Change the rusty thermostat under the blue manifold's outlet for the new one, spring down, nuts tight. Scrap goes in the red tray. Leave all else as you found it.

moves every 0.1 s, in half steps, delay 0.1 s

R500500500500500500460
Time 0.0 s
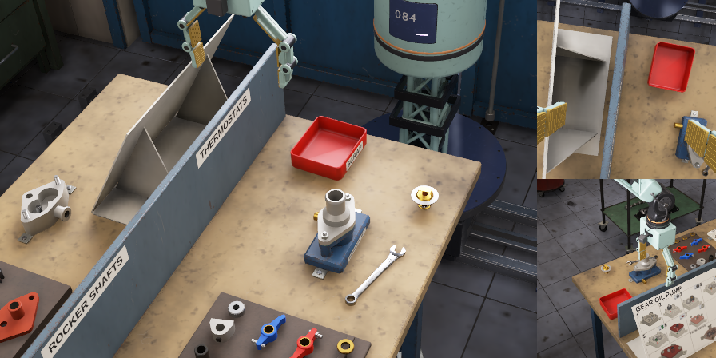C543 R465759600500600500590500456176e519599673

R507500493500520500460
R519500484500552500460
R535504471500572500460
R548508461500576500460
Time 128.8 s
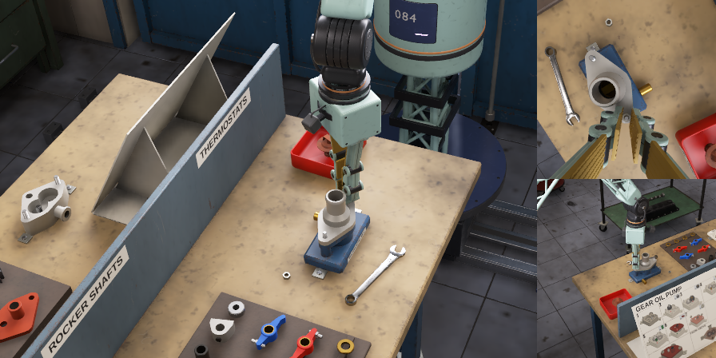C543 R512801558499600500455500590013e536626631

hold
R500500500500514500500
R500500500500544500500
R500500500500570500500
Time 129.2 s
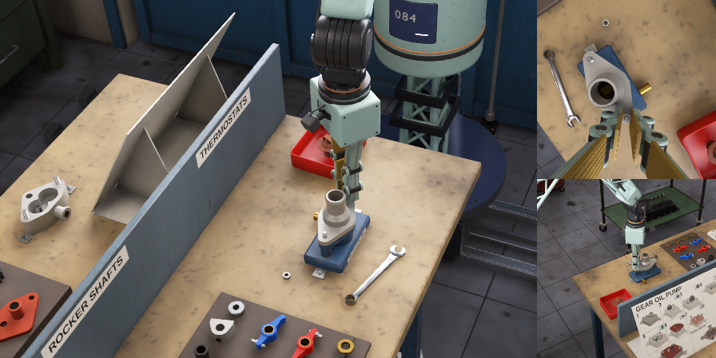C543 R512801558499600500462500593012e536626631

R498500499500582497500
R500500500498586499500
R500500500500586500500
R500500500502586501500
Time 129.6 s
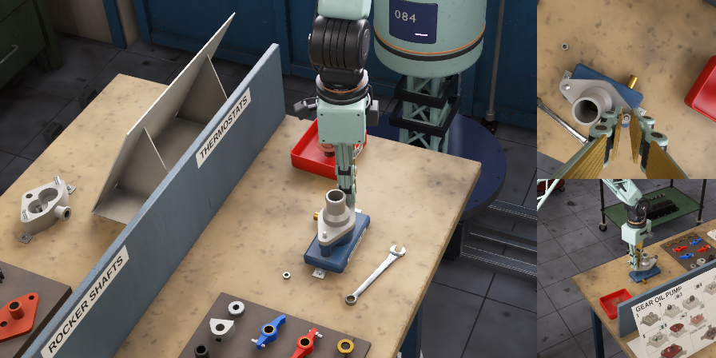C543 R512801558500600500520500598012e536626631

R498500499500586500500
R500500500498586499500
R500500500500586500500
R500500500500588500500
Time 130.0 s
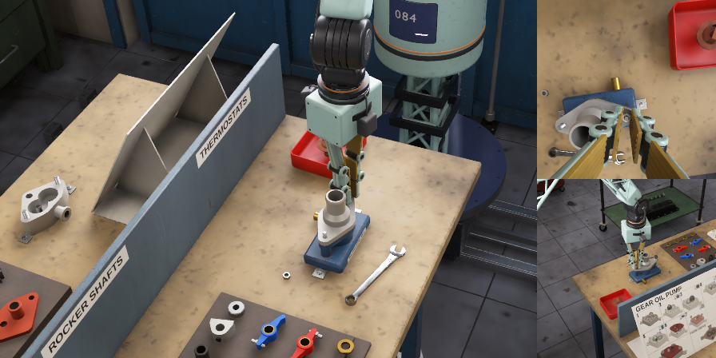C543 R512801558500600500573500568012e536626631

R500500500500586500500
R500500500498586499500
R500500500500586500500
R500500500500586500500
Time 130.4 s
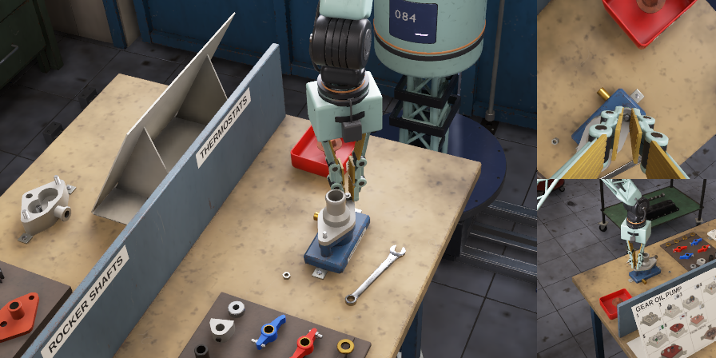C543 R512801558500600500599500512012e536626631

R500500500500586500500
R500500500498586499500
R500500500500586500500
R500500500500586500500
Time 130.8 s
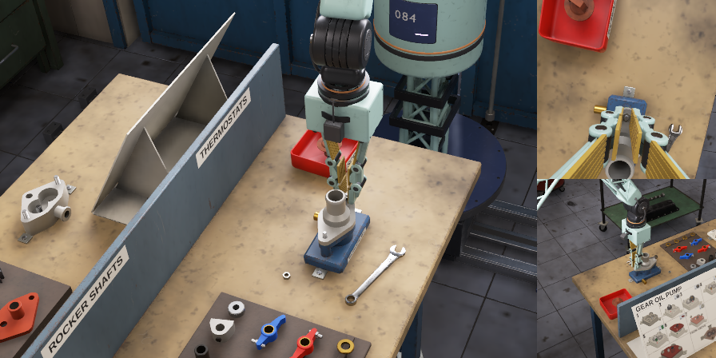C543 R512801558500600500588500452012e536626631

R500500500501586498500
R500500500498586499500
R500500500500586500500
R500500500500586500500
